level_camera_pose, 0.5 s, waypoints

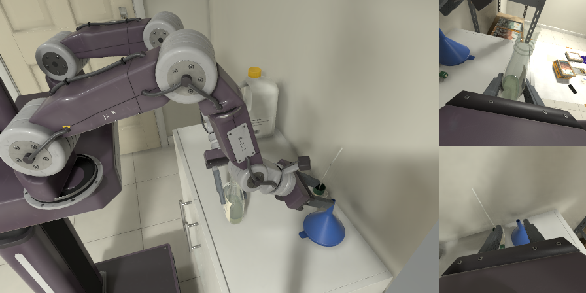R 242 579 505, 75 59 28, 27 11 -96, 56. L 21 642 548, 19 64 -74, -97 1 -24, 50. Camera 1529, -2 64 77, 100 3 0
R561645376575559528527511404056 L505660387519564426403501476050

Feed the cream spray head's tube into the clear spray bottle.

R555659393578556527527510404056 L513660413539564434414500449039
